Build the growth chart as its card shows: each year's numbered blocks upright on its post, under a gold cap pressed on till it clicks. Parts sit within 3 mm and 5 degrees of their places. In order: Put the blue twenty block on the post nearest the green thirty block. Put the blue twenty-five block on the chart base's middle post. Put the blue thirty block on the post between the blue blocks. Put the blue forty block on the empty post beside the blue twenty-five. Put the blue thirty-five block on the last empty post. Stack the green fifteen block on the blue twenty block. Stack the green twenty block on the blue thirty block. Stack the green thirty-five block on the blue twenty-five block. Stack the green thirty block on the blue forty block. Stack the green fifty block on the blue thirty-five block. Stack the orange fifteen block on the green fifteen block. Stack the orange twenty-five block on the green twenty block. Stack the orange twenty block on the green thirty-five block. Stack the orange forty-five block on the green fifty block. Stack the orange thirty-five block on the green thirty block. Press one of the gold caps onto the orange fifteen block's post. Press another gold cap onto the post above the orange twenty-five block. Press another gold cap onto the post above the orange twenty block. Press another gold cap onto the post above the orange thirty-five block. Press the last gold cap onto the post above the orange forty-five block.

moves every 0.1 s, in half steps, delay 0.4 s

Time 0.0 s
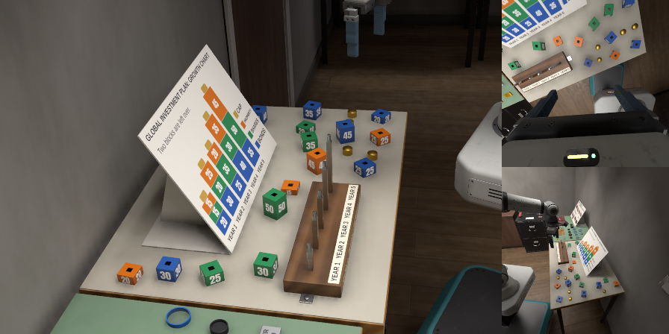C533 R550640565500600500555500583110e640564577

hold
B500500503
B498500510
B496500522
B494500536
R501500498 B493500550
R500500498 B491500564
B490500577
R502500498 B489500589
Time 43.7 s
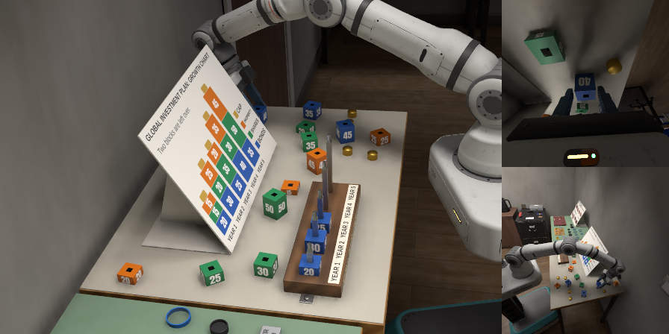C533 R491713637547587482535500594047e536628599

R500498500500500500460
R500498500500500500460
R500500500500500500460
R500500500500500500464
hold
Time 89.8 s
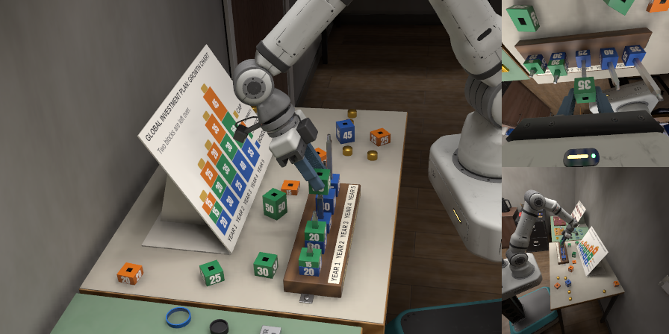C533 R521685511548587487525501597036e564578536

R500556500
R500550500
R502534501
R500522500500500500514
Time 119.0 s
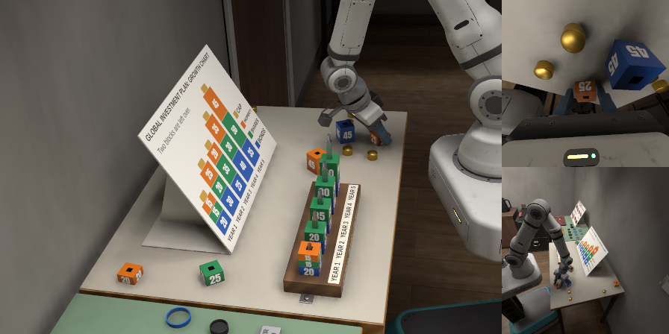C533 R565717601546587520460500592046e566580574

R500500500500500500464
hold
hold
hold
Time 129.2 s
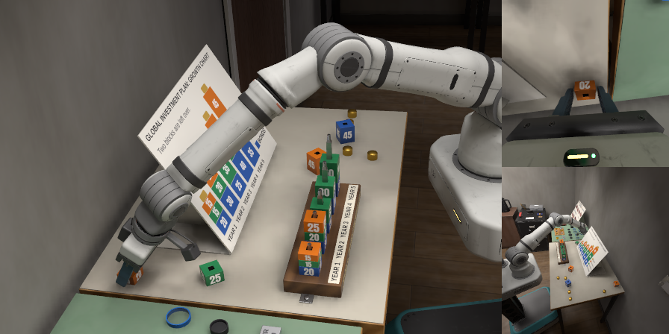C533 R425717493454587518463499407047e528623513

hold
R500498500500500500500
hold
hold
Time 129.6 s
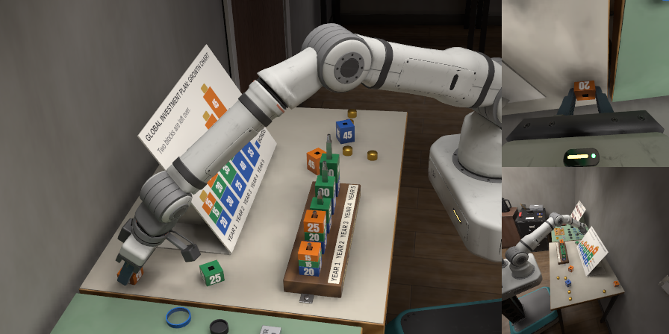C533 R425717493454587518463500407036e528623513

hold
hold
hold
R503482499500502500500
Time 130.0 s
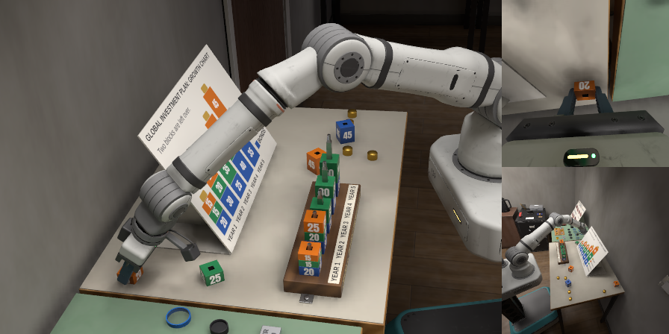C533 R425717493454587518463500407035e528623513

R507460499500506500500
R523434496500520500500
R543422496500534500500
R561422494500550500500
R572430497500560500500
R579440497501566498500
R582446499501568498500
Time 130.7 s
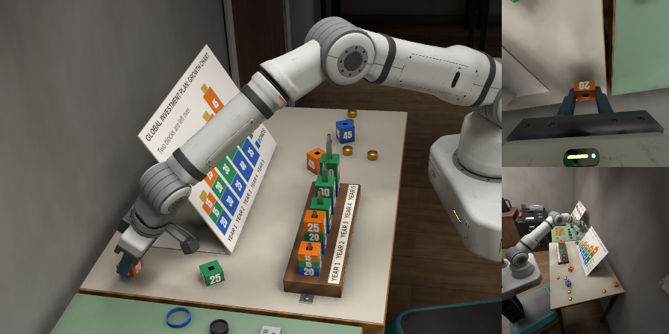C533 R427710493455587521458500409035e531619513

R584452500501570498500
R586458500501572498500
R585462504501574498500
R586464507501574498500
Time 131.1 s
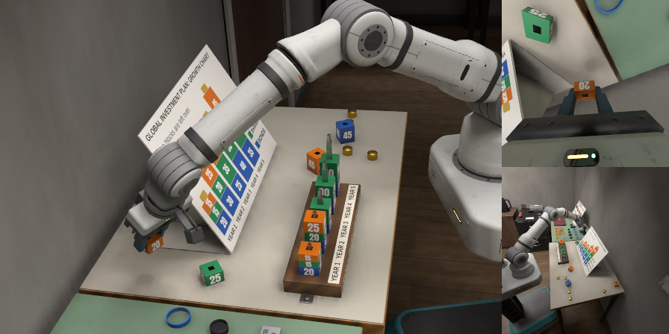C533 R440696492465587535428499431035e537611510

R588466508501574498500
R588470508501574498500
R586472511501574498500
R585474515501574498500
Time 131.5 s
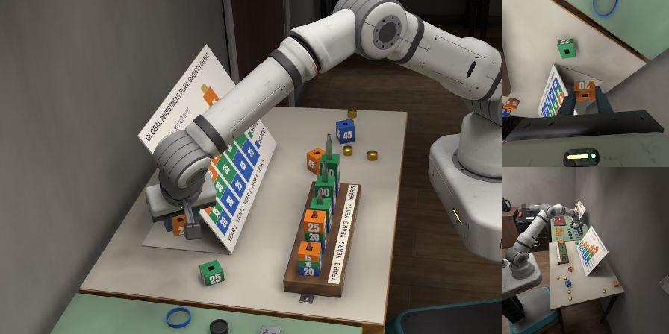C533 R457687492486587547404499472035e542607507

R584476517501574498500
R584480517500574500500
R582482521498574499500
R582484522499574497500
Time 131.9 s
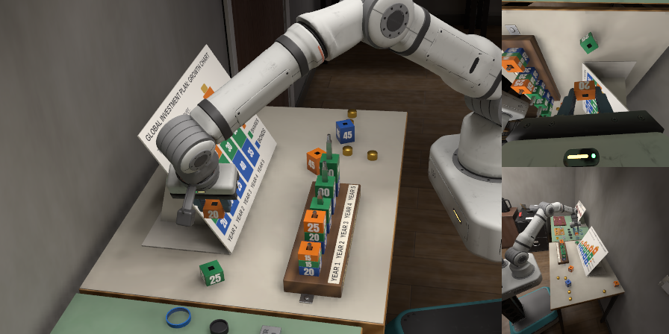C533 R474681494511587548402500522035e544602509

R578486525499576497500
R577490527501576498500
R577492529500576500500
R575498533500574500500
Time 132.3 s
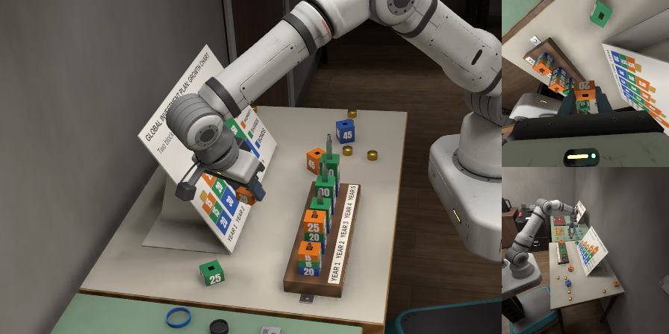C533 R490677497532587537425500566035e549595515

R570506535498574499500
R566516535498570499500
R553526530500558500500
R540534523501544498500
